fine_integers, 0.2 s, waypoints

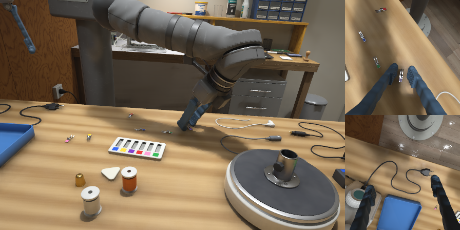R 473 136 176, 0 0 -100, -79 62 0, 124. L 295 626 18, -14 -48 -87, -96 29 0, 22. Camera 824 841 319, -80 -40 -44, -47 88 5
47268,13560,17565,-13763,28234,3,12400,29511,62598,1832,16075,-21574,4280,2208

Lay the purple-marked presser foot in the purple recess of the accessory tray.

47271,13560,17568,-13762,28233,3,12400,29516,62591,1826,16075,-21573,4275,1211
